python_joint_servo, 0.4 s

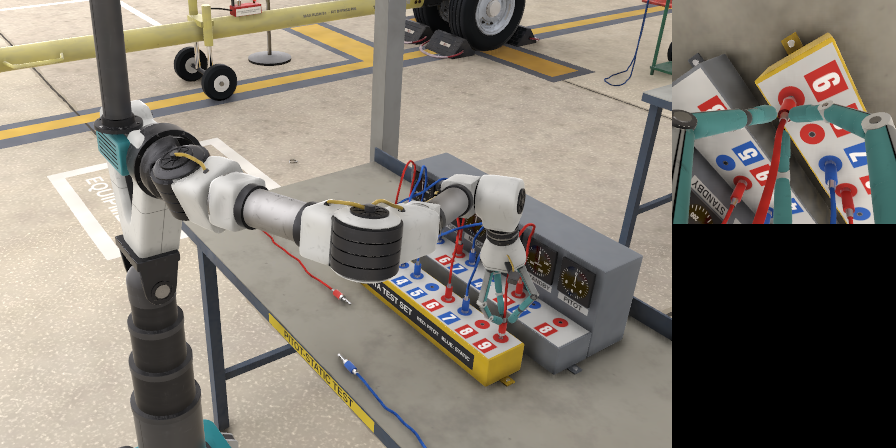R joints 112 76 -120 105 86 -70 -90, 555 -503 124, 18 0 -98, -48 87 -9, 16, tips 0 -15 198, 10 6 198, -15 7 199. Torso joints 378. Base. Camera -407 -1311 1020, 49 72 -49, 83 -56 1
arm.servo_j([1.951, 1.335, -2.089, 1.836, 1.508, -1.221, -1.577])
arm.gripper.move(0.016)
arm.move_thumb(0.000, -0.015, 0.198)
arm.move_index(0.010, 0.006, 0.198)
arm.move_middle(-0.015, 0.007, 0.199)
torso.move(0.378)
base.move(0.000, 0.000, 0.000)

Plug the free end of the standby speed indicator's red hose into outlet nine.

arm.servo_j([1.955, 1.324, -2.087, 1.826, 1.519, -1.238, -1.579])
arm.gripper.move(0.021)
arm.move_thumb(0.000, -0.017, 0.199)
arm.move_index(0.014, 0.008, 0.199)
arm.move_middle(-0.015, 0.008, 0.199)
